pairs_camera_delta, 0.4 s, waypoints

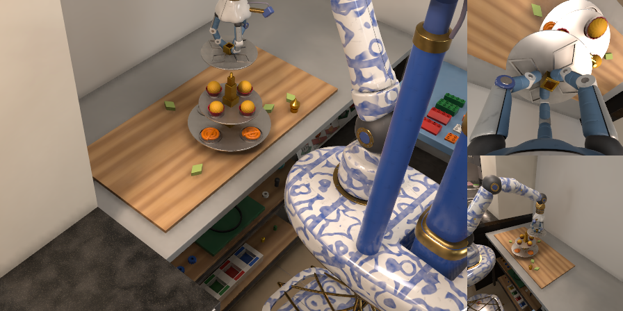R -6 -292 1641, -4 71 71, -65 51 -56, 19, tips 0 -15 145, 17 9 145, -17 8 145. Base. Camera 1188, 4 -71 -71

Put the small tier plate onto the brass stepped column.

position x=+6 y=+43 z=-62 rotation rx=-0.5 ry=+0.7 rz=-0.7 grip=-15 thumb thumb_x=+0 thumb_y=+14 thumb_z=-8 index index_x=-24 index_y=-8 index_z=-14 middle middle_x=+24 middle_y=-8 middle_z=-14 | base forward=+0 left=+0 turn_left=+0.0
